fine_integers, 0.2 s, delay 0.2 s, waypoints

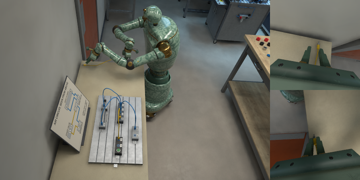R 398 48 44, 16 -1 -99, 9 100 0, 12. L 743 21 75, 59 -18 -79, -29 -96 -1, 28. Base. Camera 820 1508 1324, -24 -63 -74, -96 27 8
39760,4760,4421,1273,29785,-53,1159,74349,2055,7539,28540,-4317,9851,2757,0,0,0

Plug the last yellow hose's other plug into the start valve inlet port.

39737,4833,4387,1373,29829,-65,0,74897,1473,6406,28171,-4081,10873,2757,10,-64,0
